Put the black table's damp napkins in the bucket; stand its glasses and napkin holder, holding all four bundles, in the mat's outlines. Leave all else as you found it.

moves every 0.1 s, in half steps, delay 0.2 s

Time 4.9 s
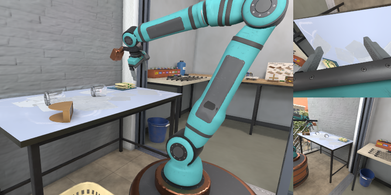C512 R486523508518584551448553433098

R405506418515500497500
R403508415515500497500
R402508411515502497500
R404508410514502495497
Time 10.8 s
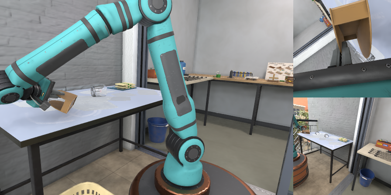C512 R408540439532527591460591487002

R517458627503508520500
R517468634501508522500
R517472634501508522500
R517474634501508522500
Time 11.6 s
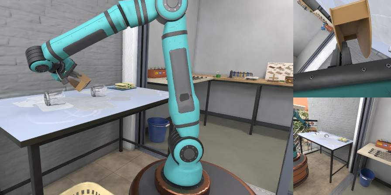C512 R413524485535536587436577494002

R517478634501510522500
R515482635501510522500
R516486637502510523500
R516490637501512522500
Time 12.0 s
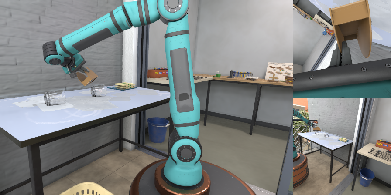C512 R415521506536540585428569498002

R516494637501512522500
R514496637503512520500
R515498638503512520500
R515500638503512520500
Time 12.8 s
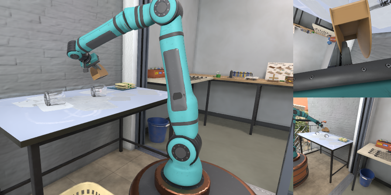C512 R421520557537548579412547513002

R515514635503514520500
R515516635503514520500
R512516635503514520500
R512520635503514518500
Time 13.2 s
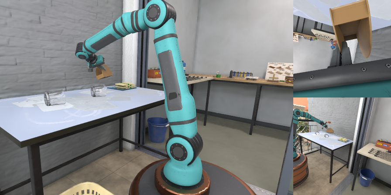C512 R423522578538552576409537520002

R512522635503516518500
R514524634503516518500
R514524634504516519500
R514524634503516518500
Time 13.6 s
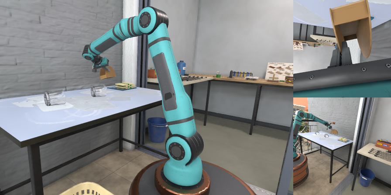C512 R425525603539556573408526529002

R513526632503516518500
R513528632503516518500
R515530631503516518500
R515528631503516518500
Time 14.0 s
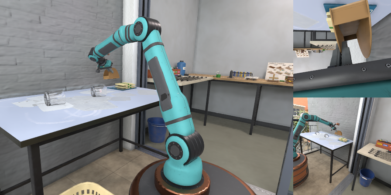C512 R428530626540560570409516539002

R513528629505516516500
R513526625503516515500
R511524606504514512500
R511516582503510510500
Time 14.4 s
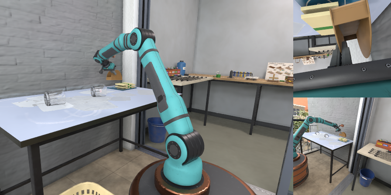C512 R430536650541563566413505548002

R506508545
R503498518502502503500
hold
hold
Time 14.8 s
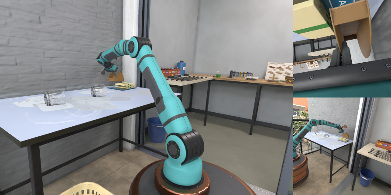C512 R432539664541565564415500553002

R500498497
hold
hold
R499496496
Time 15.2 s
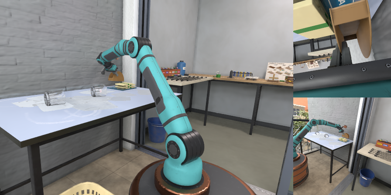C512 R432539664541565565416500554002

R498496494
hold
hold
hold
R503512498503500498500
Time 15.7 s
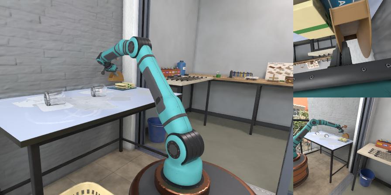C512 R431539664541565565416500554002

R507528500506500495500
R508544501510500493500
R508546501511500494500
R507546500509502496500
R506540498508502497500
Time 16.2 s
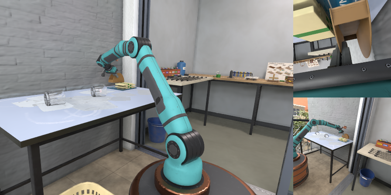C512 R432544664542562566416500554002

R504534499
R503526498503500498514
R503514498
hold
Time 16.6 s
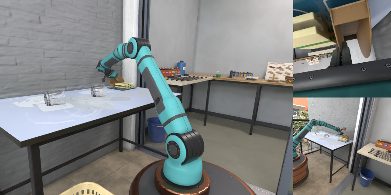C512 R433552664544557569416500554002

R500498497
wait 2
R491480482
R481462464498500501520
R485442446495500504500
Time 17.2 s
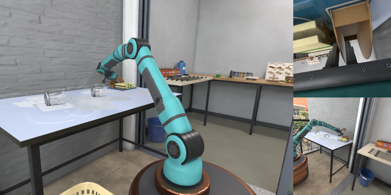C512 R433554664545557569416500554016

R502440442489500506540
R526450451486500508500
R543464464483500510531
R554474475482500513500
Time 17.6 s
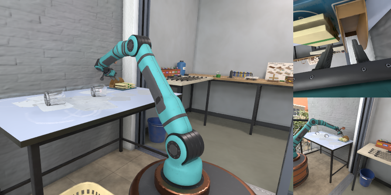C512 R431547657544559568416500554057

R556478478482500513527
R553476478484500512500
R546478481484500509500
R532484486
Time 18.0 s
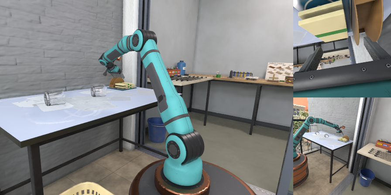C512 R441541651539570560416500554110

hold
hold
hold
hold
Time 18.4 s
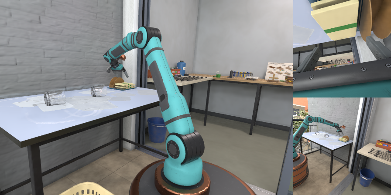C512 R446539650536574556416500554110

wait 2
R504522505
R508548511501502502500
R511566519
R514562519
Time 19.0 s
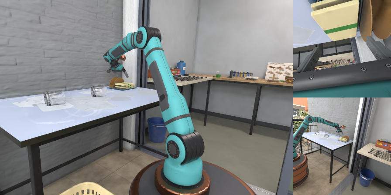C512 R446541650536574556416500554110

R513554518
R513550515
R512548513
R511546514
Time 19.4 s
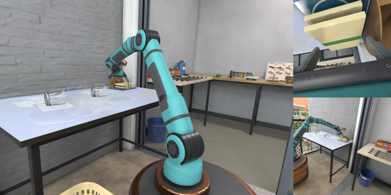C512 R448553654536574556416500555110

R511546514
R511542514
R509526508
hold
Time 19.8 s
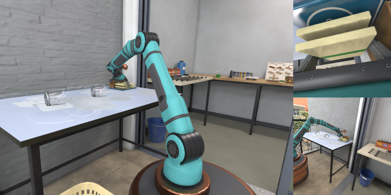C512 R450562657536575556416500555110

hold
R500498497500500500495
hold
R500498497500500500495
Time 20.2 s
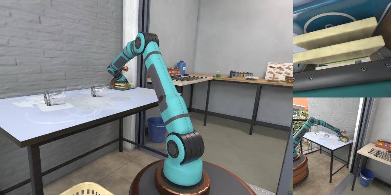C512 R451564658536574556416500555110

hold
R502498499500500500495
hold
R502498499500500500495
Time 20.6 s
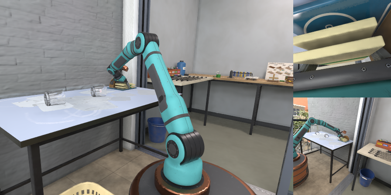C512 R451564658536574556416499555099

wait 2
R503470498499500498505
R505440496
R514402489500500500500
R521384482502502503505
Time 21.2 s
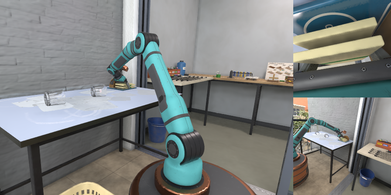C512 R451564658536575556416500555098

R518386487503508515500
R508406494506514528500
R495432504507518537500
R489450508507518540500
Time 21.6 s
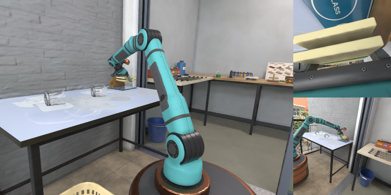C512 R454546656535575556417498556097

R483462510506518538500
R482468513504520539500
R481474511502520540505
R479476513502520540500
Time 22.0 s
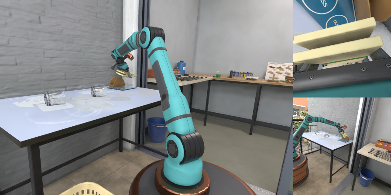C512 R452537657524580555427477564096

R481476511502520540500
R479478513501522539500
R479476513500522540500
R479476513497522540500
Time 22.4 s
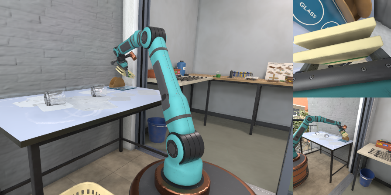C512 R448533660510584554443460572096

R479476513497522540500
R481474511497522540500
R480474510496520538500
R481474511494520539500
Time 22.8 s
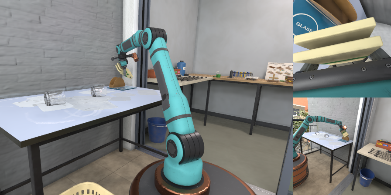C512 R445529663497585552465450579096

R479474513491520539500
R481476514491522539500
R479476513491522539500
R479474513491522539500
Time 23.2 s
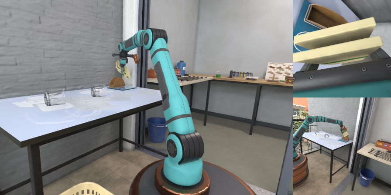C512 R441526665483585550489448584096

R480474510488520538500
R481474511487520537500
R481474511486520538500
R481472511486520538500
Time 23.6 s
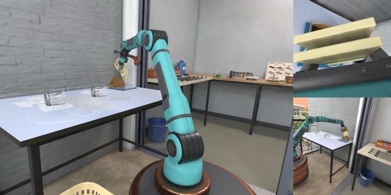C512 R437522668470582548512453588095

R481472511486520538500
R479472513485518536500
R479474513483518537505
R481476511482518536500
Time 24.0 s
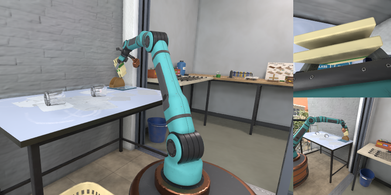C512 R434518670457578545533467588095

R481480511480518537500
R483486510481516534500
R486506508486512528500
R491520504491508519500
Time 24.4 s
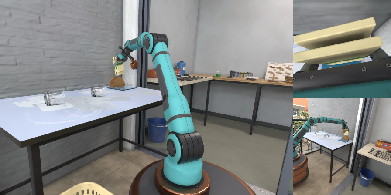C512 R430514673445572543549486586095

R496520501
R499510498498502504500
hold
hold
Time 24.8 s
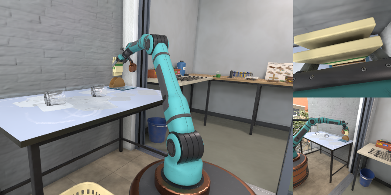C512 R428517675438567541555499584095

R501510494500498500508
R500526493
R498538494
R498538497
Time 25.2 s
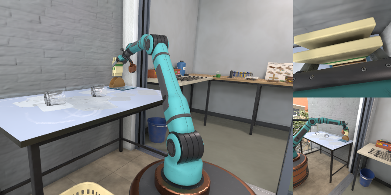C512 R428518675438567541555500584095

R497540500
R499548498
R499558498500500500508
R500564497
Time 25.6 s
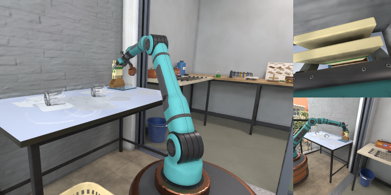C512 R427525674438567540554500584096

R502566496
R502562496
R502554496
R502548496
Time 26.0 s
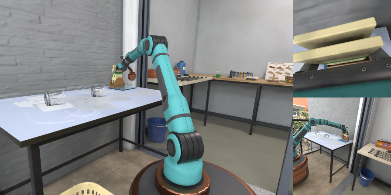C512 R427539674438567540554500584096

R502544496500500500508
R500546497499500498512
R499532498
hold
